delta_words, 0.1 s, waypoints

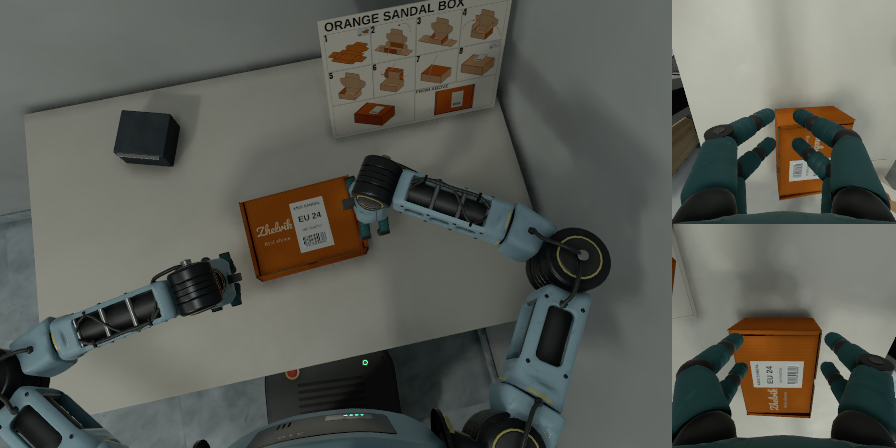R 60 933 240, -2 100 5, 26 6 -96, 84, tips 19 -50 131, 19 50 131, -19 51 131, -19 -51 131. L -218 927 96, -4 99 15, -26 -16 95, 18, tips 19 17 131, 19 -17 131, -19 -17 132, -19 17 131. Base. Camera 1118, 0 98 22, 100 0 0

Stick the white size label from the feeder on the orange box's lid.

R right 17 up 5 away 1 tipnear 1 tipright 1 close 1t500500500i500500500m500500500r500500500 L left 7 near 1 tipnear 1 open 1i500499500m500500500r500500500 B500500500
